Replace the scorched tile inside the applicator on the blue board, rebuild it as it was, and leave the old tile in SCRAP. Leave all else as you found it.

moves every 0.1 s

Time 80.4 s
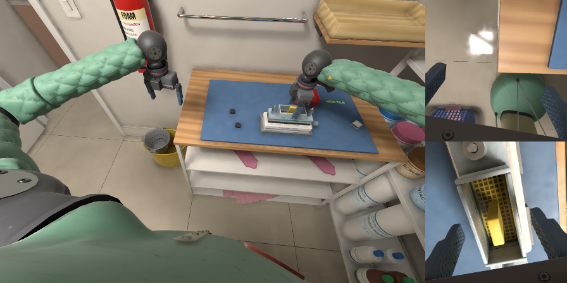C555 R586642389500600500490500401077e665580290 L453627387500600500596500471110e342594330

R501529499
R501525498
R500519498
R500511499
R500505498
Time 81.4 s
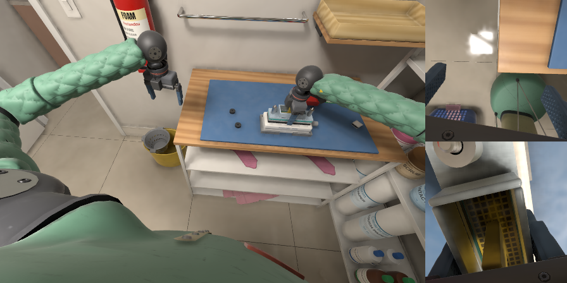C555 R586656389500600500490500401058e664586289 L453627387500600500596500471110e342594330

R501497498
R501491498
R500482499
R500471499
R500463499
R501459499
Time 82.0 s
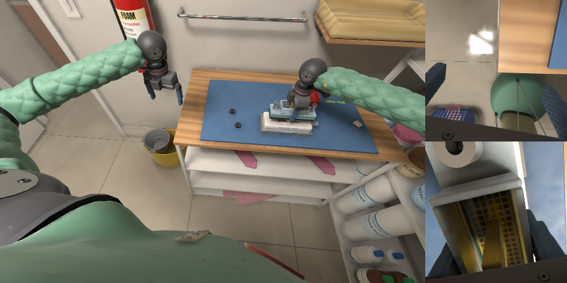C555 R586647388500600500490500401058e665582289 L453627387500600500596500471110e342593330

R500460499
R500466499
R500472499
R501484499
R501491499
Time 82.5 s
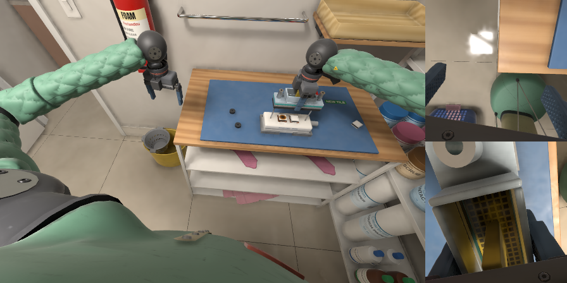C555 R586633388500600500490500401058e666576290 L453627387500600500596500471110e342593330

hold
hold
R498495503
R495492509e490497515
R490492521e483497524
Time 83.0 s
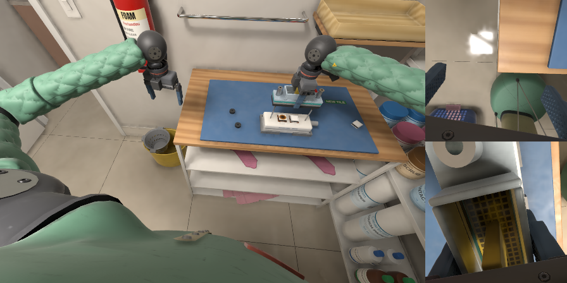C555 R585631391500600500490500401058e665575292 L453626387500600500596500471110e342593330

R487495530e477501529
R483504534e471506533
R483512535e470508532
R485523530
R486529525
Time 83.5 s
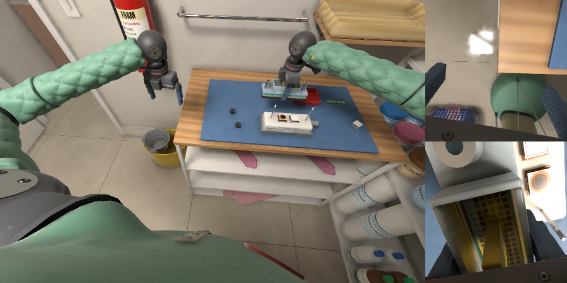C555 R577638408500600499490499401058e654577305 L453626387500600500596500471110e342593330

R487533521
R486535521
R486534521
R485534521
R485533521
